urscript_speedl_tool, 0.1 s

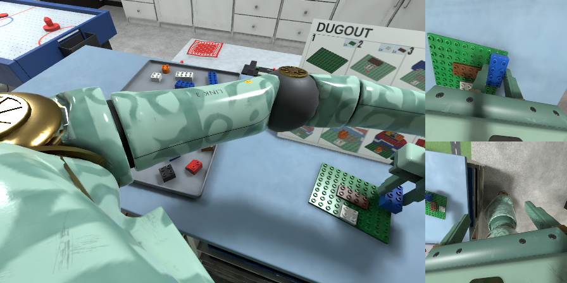R 359 147 -194, 0 100 0, 2 0 -100, 110. L 389 399 176, -1 100 0, 84 1 -54, 30. Base. Head 50 51. Camera 443, 0 78 63, 100 0 0

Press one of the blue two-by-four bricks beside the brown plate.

speedl(in_tool([0.000, 0.000, 0.000, 0.00, 0.00, 0.00]), a=5) # right
rq_move(0) # right
speedl(in_tool([-0.002, 0.006, 0.004, 0.00, 0.00, 0.00]), a=5) # left
rq_move(207) # left
set_base([0.000, 0.000, 0.00])
set_head([0.00, 0.00])
